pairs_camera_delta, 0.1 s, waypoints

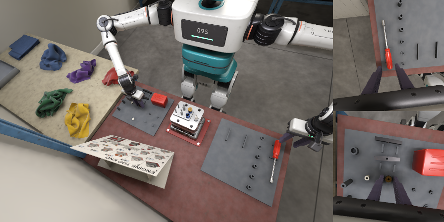R -177 -40 1025, 15 46 88, 87 36 -34, 32. L 550 140 683, 15 46 87, -89 -32 32, 44. Base. Camera 866, -15 -46 -88

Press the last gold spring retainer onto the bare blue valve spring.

R: position x=+0 y=+0 z=+0 rotation rx=-0.1 ry=-0.1 rz=+0.2 grip=-32 | L: position x=+0 y=+0 z=+0 rotation rx=-0.2 ry=-0.1 rz=+0.0 | base forward=+0 left=+0 turn_left=+0.0
